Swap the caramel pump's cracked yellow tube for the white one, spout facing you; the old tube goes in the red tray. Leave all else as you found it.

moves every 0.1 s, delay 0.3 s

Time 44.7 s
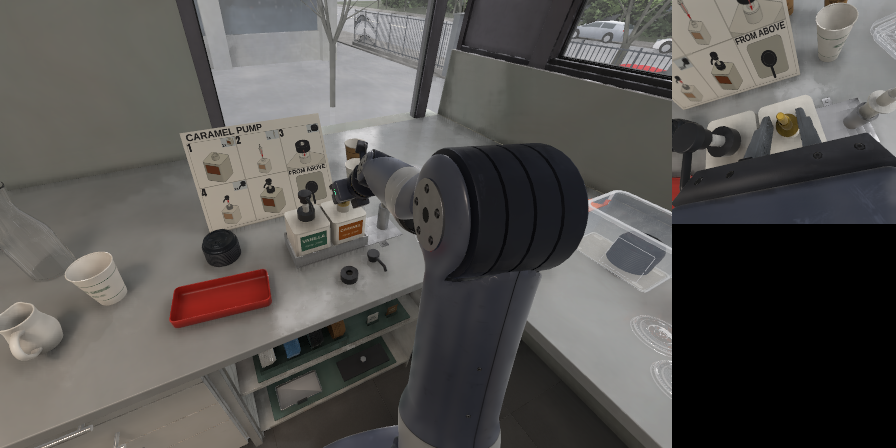C540 R502605408472571565592500540035e527528294 E490540

R501500500500500500491
R502500500500500500465
R502500500
hold
hold
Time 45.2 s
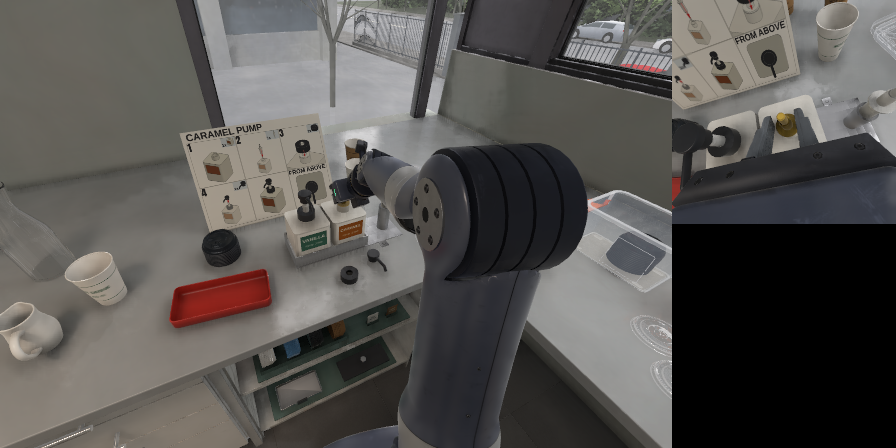C540 R502605409472571565592500540022e527528294 E490540

R500499500
R500492500
R501483499
R501470498
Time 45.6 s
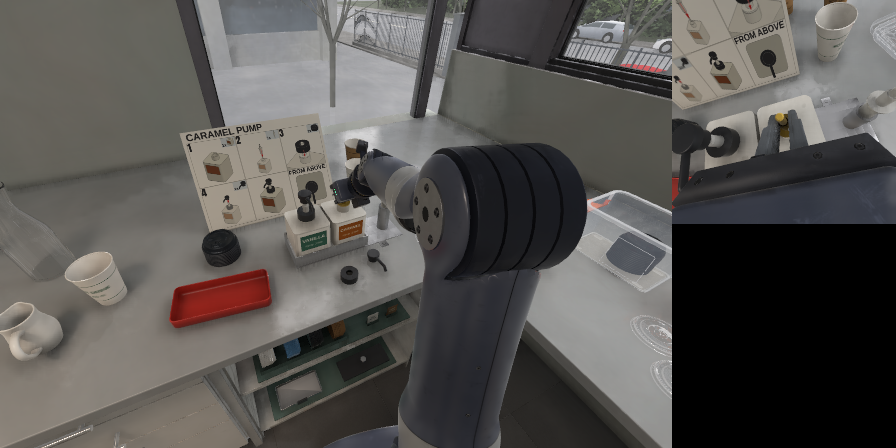C540 R502605409472571565592500540015e527528294 E490540

R501458499
R501452499
R501451499
R501453497500501500500
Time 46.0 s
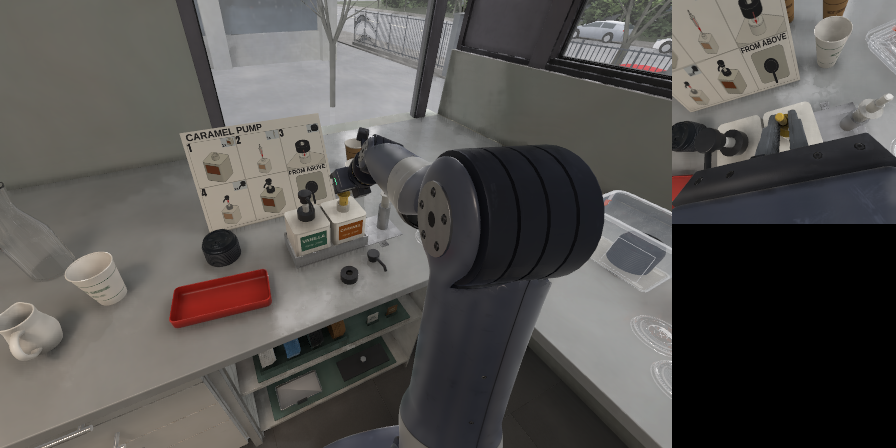C540 R502593409472571565592500540015e528527290 E490540

R501457492498502501500
R501473478494505504500
R502491465490509506500
R502500458488511507500
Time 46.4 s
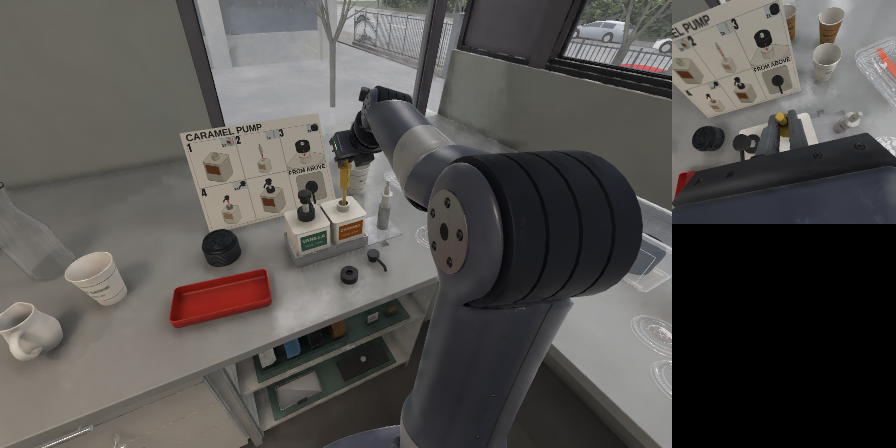C540 R502573407472572564592501539015e528525285 E490540

R501502457487511507500
R497504460487511507500
R492506466486511507500
R487509472486511507500
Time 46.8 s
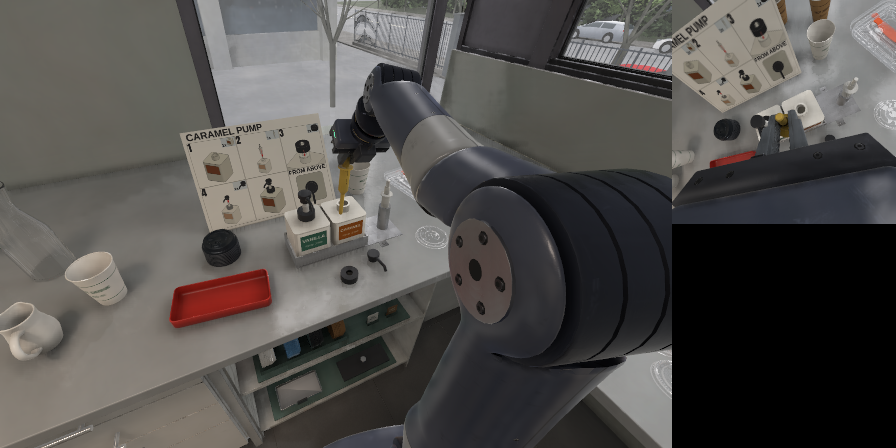C540 R503571393474578557596514525015e529524277 E490540

R483511476487511507500
R479512480487511507500
R476513484487511507500
R473515486487511508500
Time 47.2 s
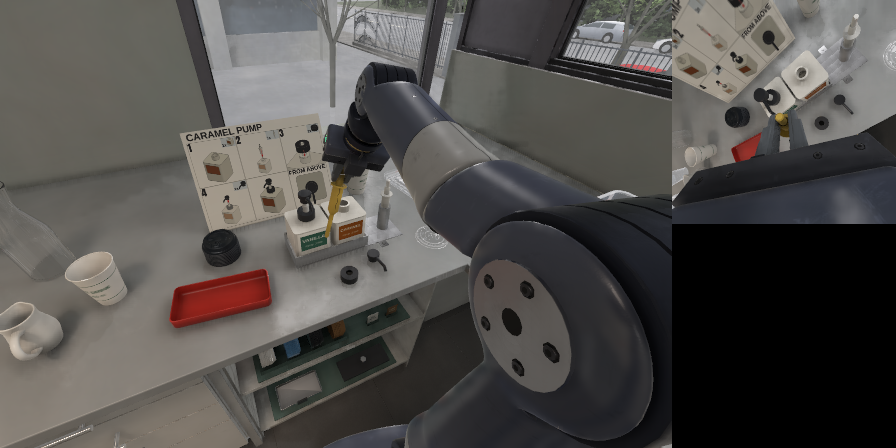C540 R497575378474586544596528502015e530523269 E490540

R472515488487511508500
R471515489487511507500
R470515489487511507500
R471515489487511508500
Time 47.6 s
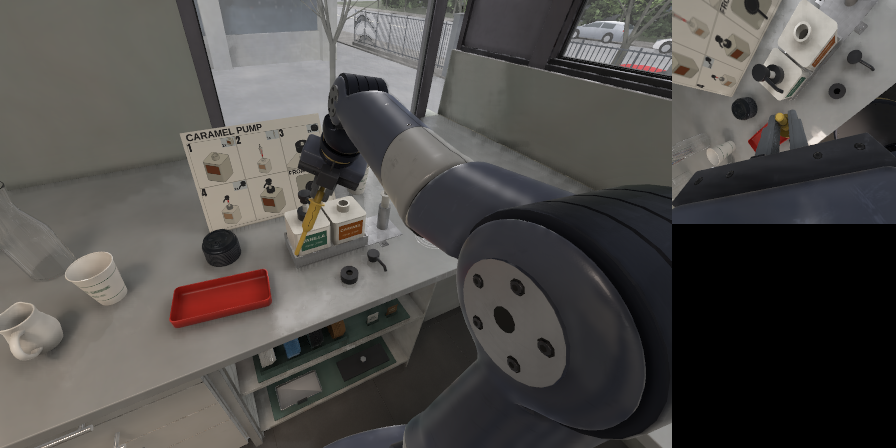C540 R487580372471590533592536482015e529523271 E490540

R471514489487511508500
R470514489487511507500
R470514489487511507500
R472515489488511508500
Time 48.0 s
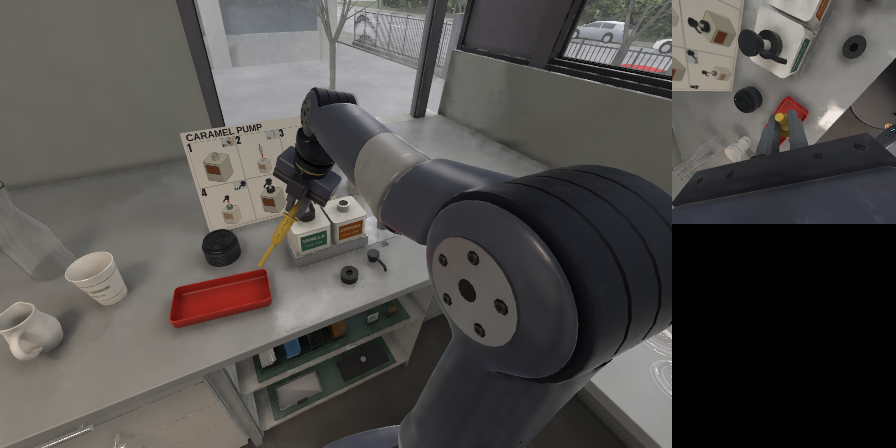C540 R474587367466592520583539459015e526524276 E490540

R473517490488511508500
R474518490488511507500
R474520490487511507500
R477522492487511508500
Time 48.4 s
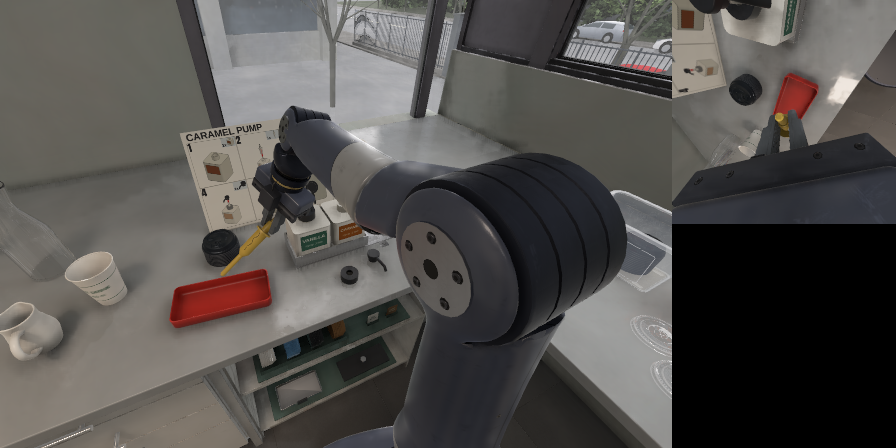C540 R461594362459591509570537439015e522525282 E490540

R480525493487511508500
R483531493487511508500
R486535494488511507500
R489537496488511507500
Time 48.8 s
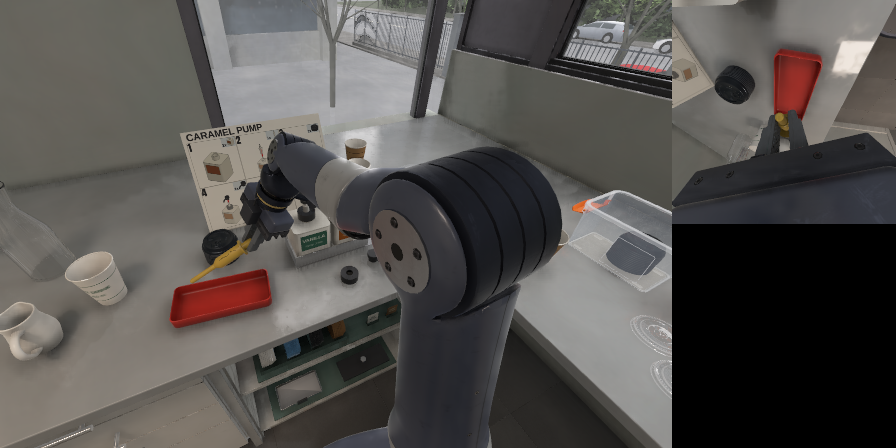C540 R449605358449586498552529419015e517527289 E490540

R491535496489510507500
R494527497492508505500
R497517498495505503500
R499507499
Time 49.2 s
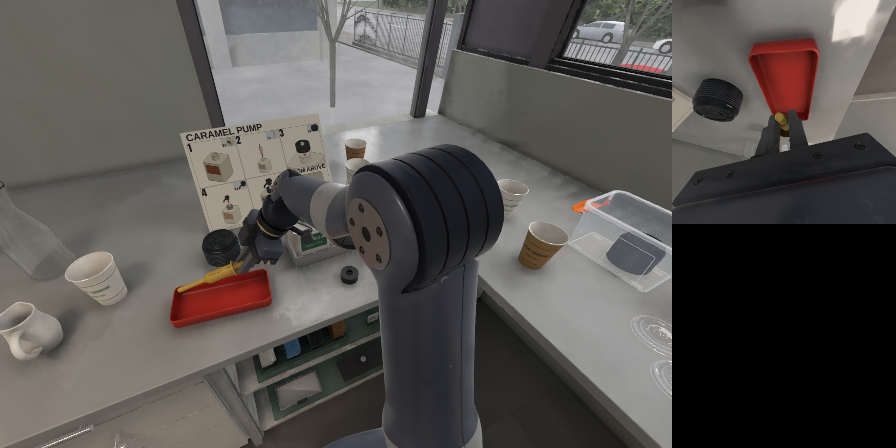C540 R444619356441580492537519409015e514529295 E490540

hold
R501499499
hold
R501500499
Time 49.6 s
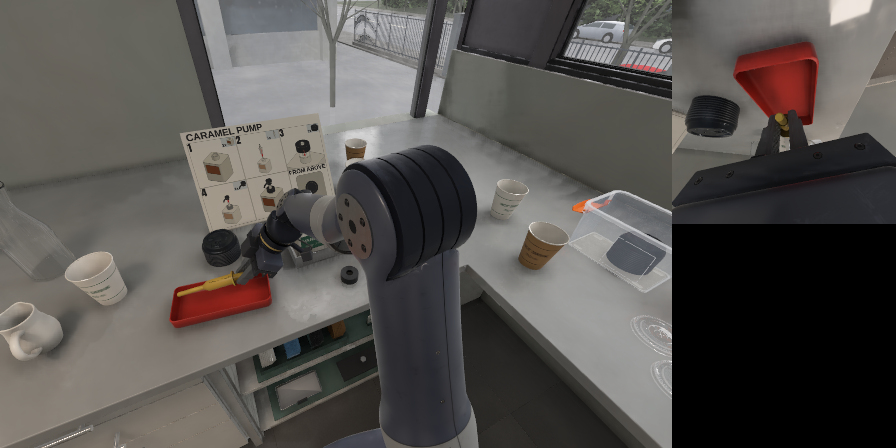C540 R442625356437577491531514406015e512532299 E490540

R501505500
R501512500499501501500
R501520500
R502526501500501500500
R502522500
R501514500501501500512
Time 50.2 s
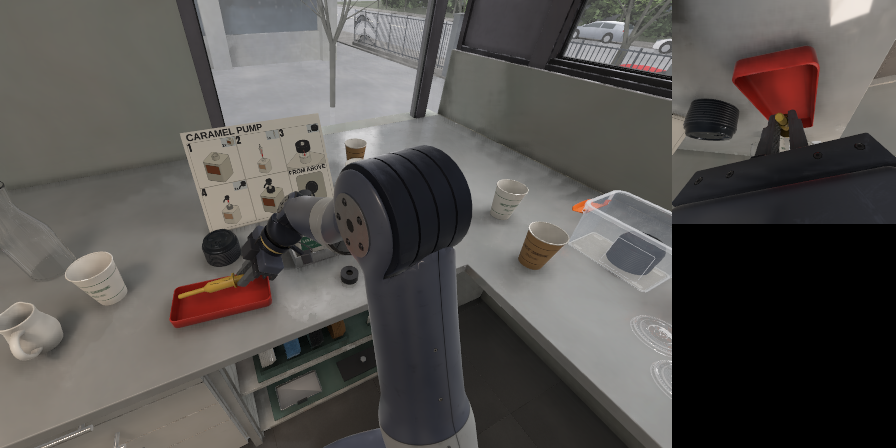C540 R442629356437577491530513405015e511533302 E490540

hold
R501501499500500500500
hold
hold
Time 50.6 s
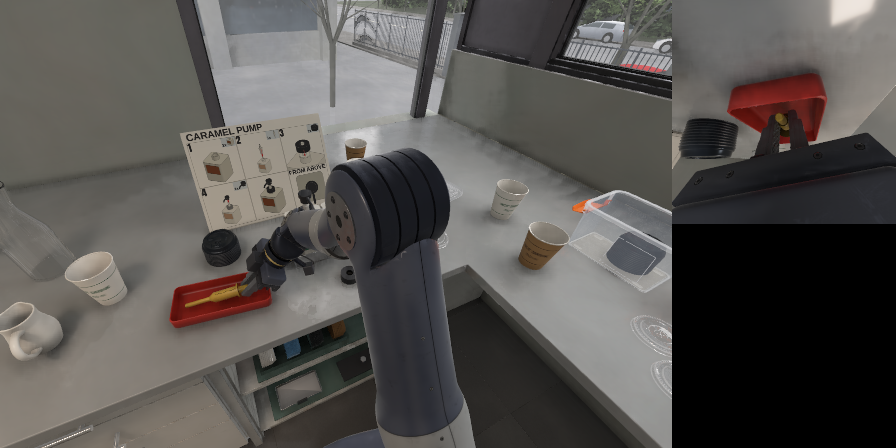C540 R443637356437577492529514405020e509535305 E490540

hold
R503492500
R506483500500500500503
R511471502503498498500
R515464504506494496505
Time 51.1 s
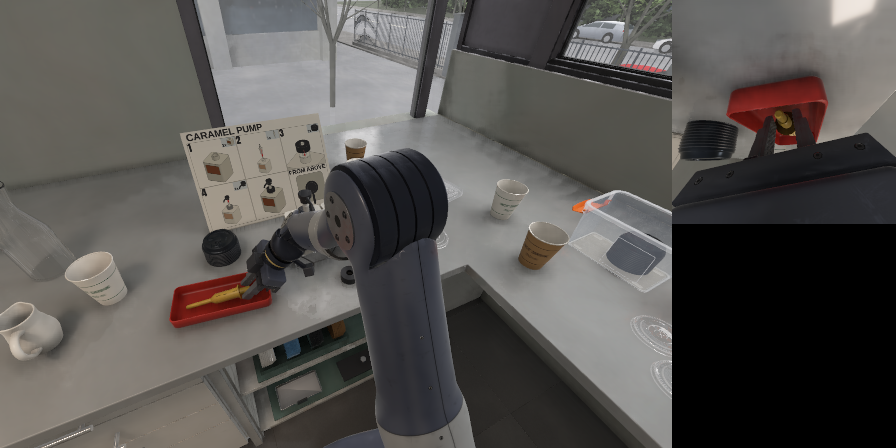C540 R443638356437577492529514405027e509535305 E490540

R517461505510491495500
R518462507512490494504
R520466508513489493500
R524470509513488492500
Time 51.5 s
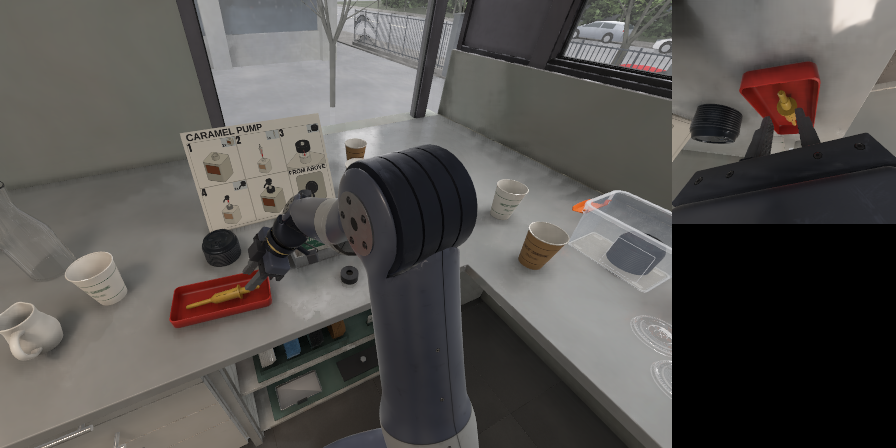C540 R447627357439579493533517407035e513531299 E490540

R528476510513488492500
R531482511513489492500
R534488512513489493500
R537492513513488493500
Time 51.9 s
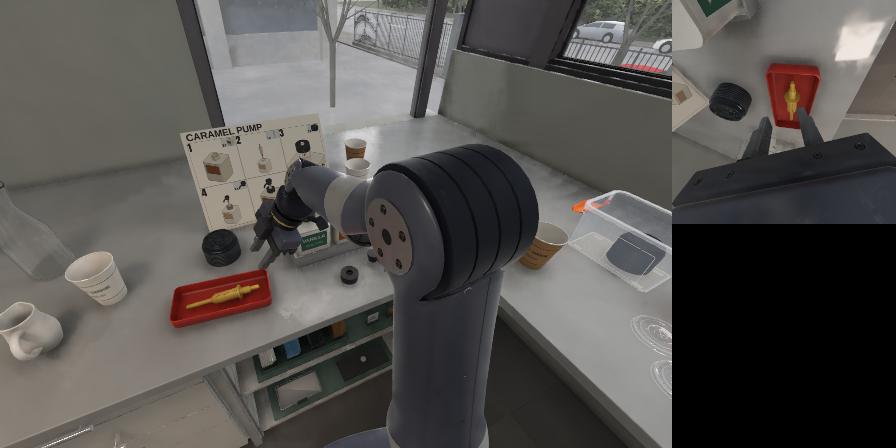C540 R455612361448586499550529419039e518528291 E490540

R539496514513488492500
R540497514513489492500
R541498514513489492500
R541498514513488492500
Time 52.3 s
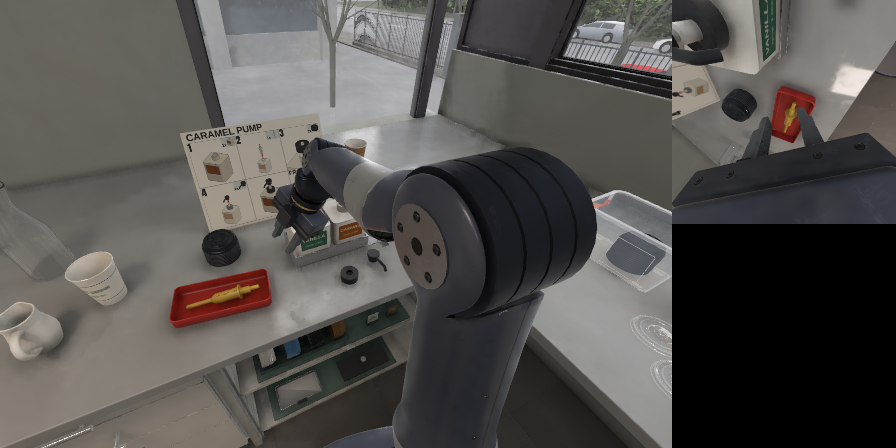C540 R472606367458590509569538438039e524525285 E490540

R540498515513488493500
R540498515513489493500
R541498515513489492500
R540498514513489492500
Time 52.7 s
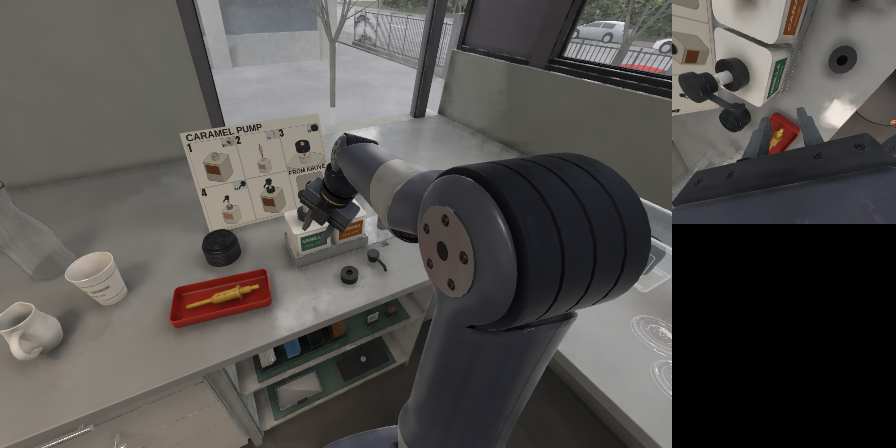C540 R489605373466592521583540460039e527525282 E490540

R540497514513489492500
R540497514513489492500
R540497515513489492500
R539497515513488493500
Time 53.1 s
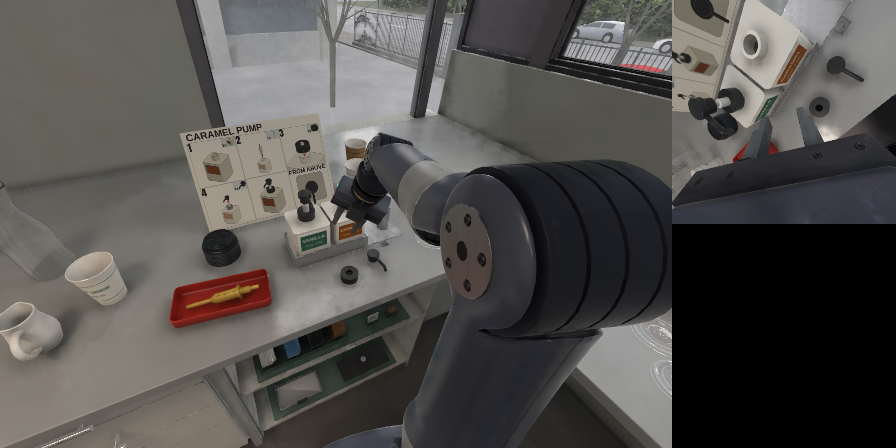C540 R507604380471590533592536483039e530524280 E490540

R537498517513488493500
R535499520513489492500
R530500525513489492500
R523502530513489492500
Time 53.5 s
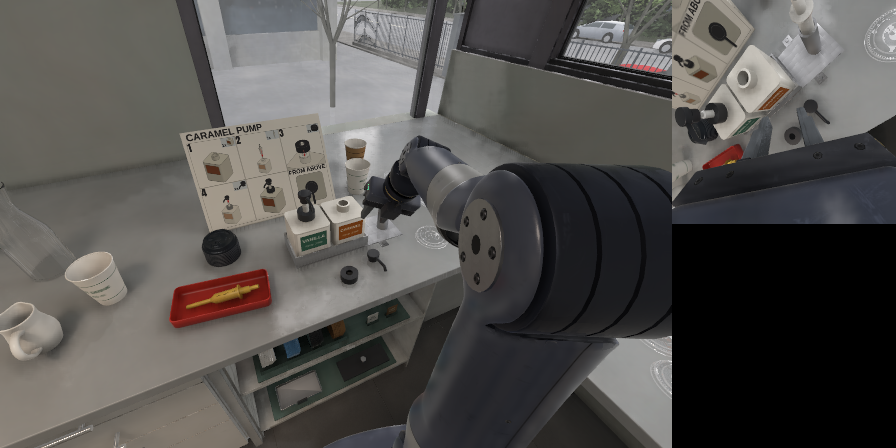C540 R524603387473585546596527506039e532524281 E490540

R514506539513489493500
R505509546513489493500
R498509547511490494500
R494507542509493495497
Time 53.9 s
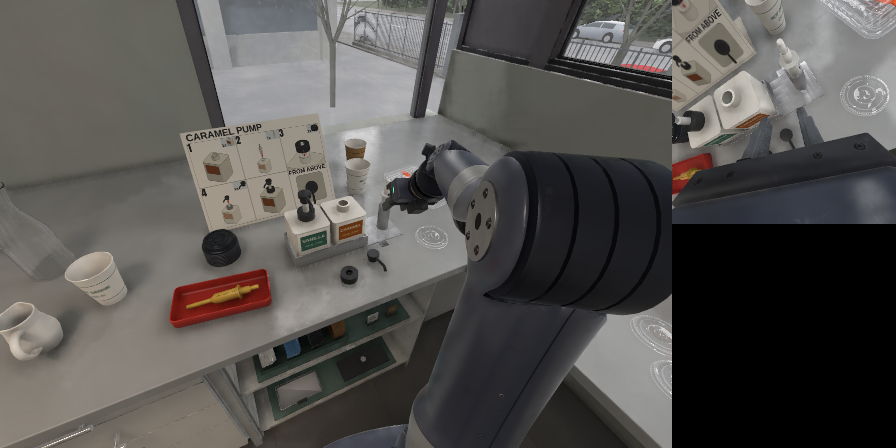C540 R535604399474578557596513526039e536527290 E490540

R493504531505496497500
R493500520
R495498509
hold
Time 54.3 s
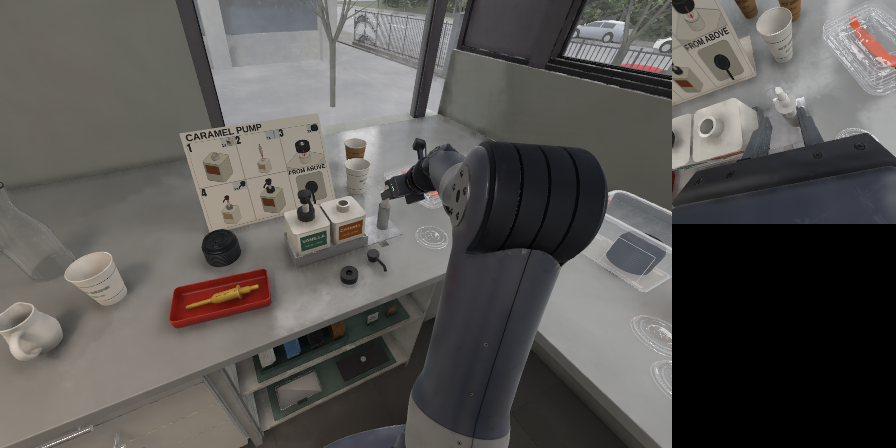C540 R535608418472571564592500539036e537532304 E490540

R500499499
hold
hold
hold
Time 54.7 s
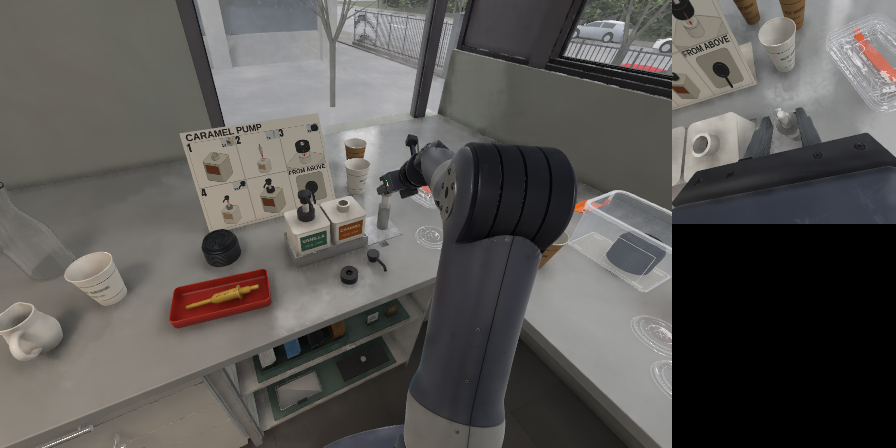C540 R533608422472571564592500540036e537533307 E490540

R501499500501500500491
R501499501501500500465
hold
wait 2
R500498499
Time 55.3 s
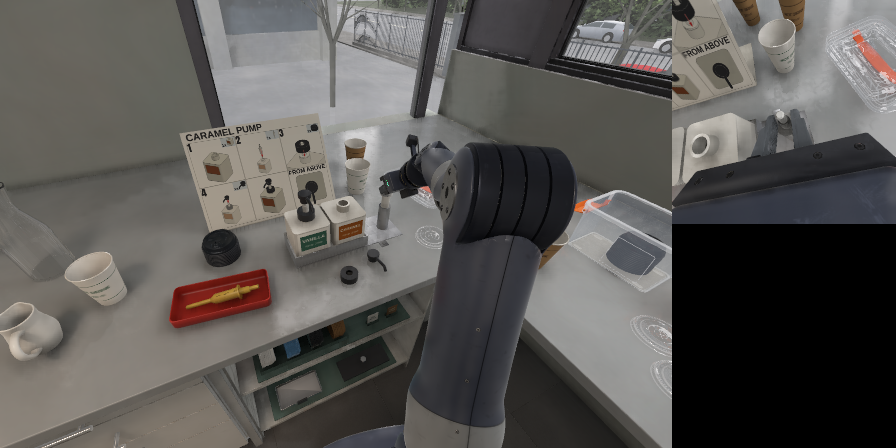C540 R533608422472571565592500540016e537534307 E490540

R500492499
R501484499
R501471499
R500459499
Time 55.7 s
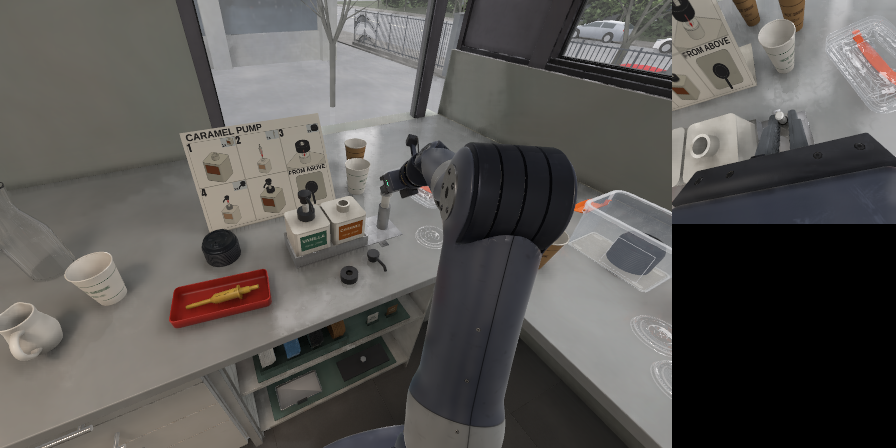C540 R533607422472571565592500540015e537534307 E490540

R500452498
R500449498
R497453497
R491459495
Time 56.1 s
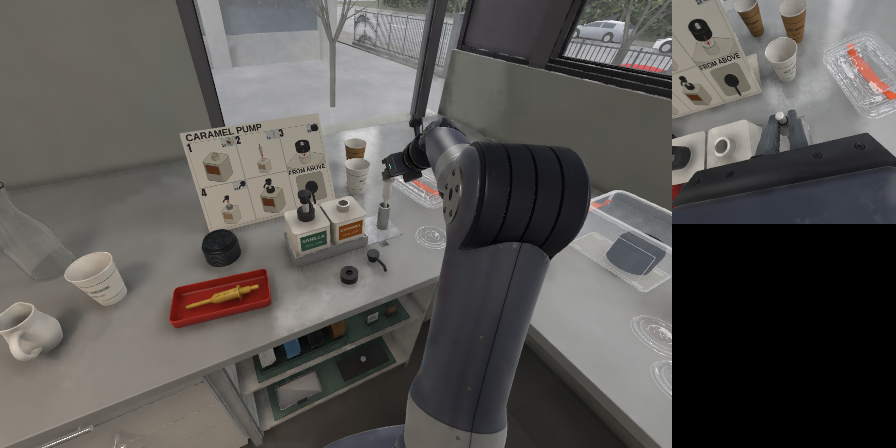C540 R533593422472571565592500540015e537532303 E490540

R481469492
R472480488
R462491483
R457499480
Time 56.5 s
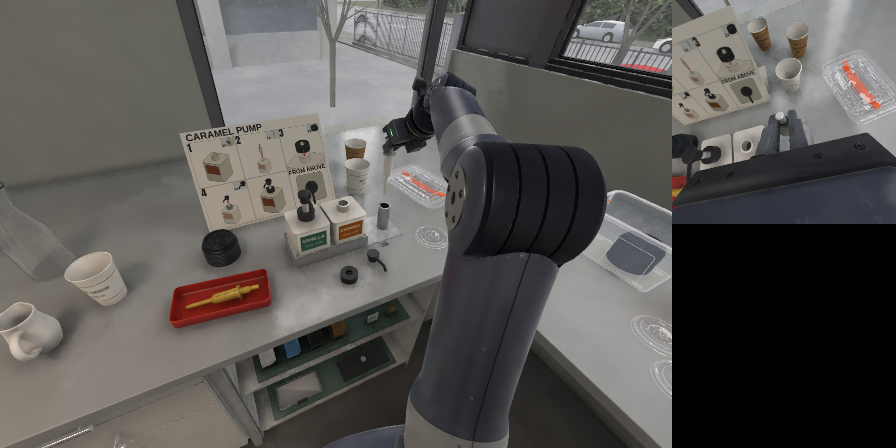C540 R529573420472571565592500540015e535529298 E490540

R456502480
R459502481
R470501486499500501500
R481500491
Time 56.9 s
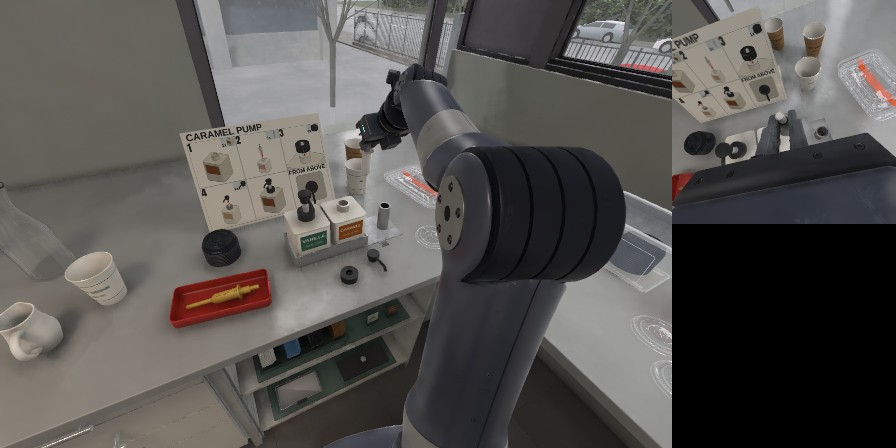C540 R511571413472570565592499540015e530526290 E490540

R492500496
hold
hold
hold
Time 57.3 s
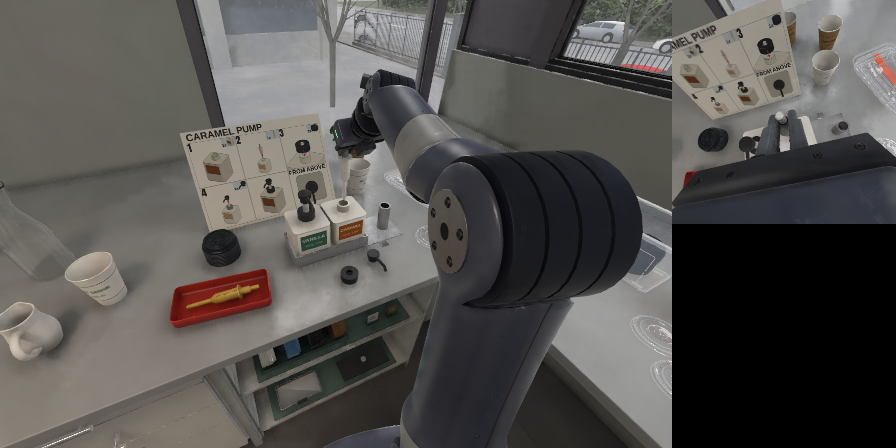C540 R502572409472571565592500540015e528526286 E490540

hold
hold
R501501500
hold
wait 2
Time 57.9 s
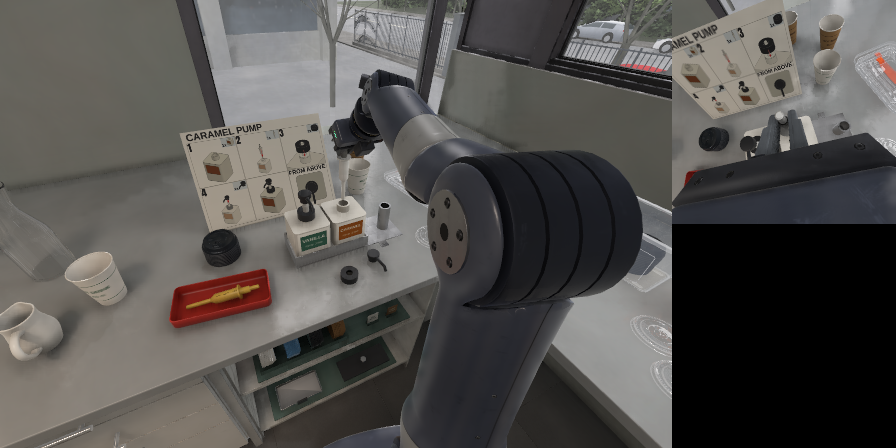C540 R502572409472571565592500540015e528526286 E490540

R500505499
R500513499
R500522500
R501530500
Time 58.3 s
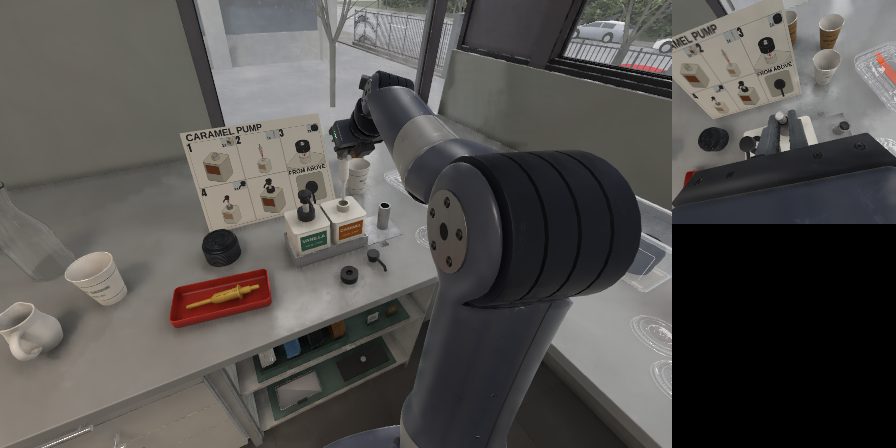C540 R502573409472571565592500540015e528526287 E490540

R501533499
R501533499
R500533499
R500534499
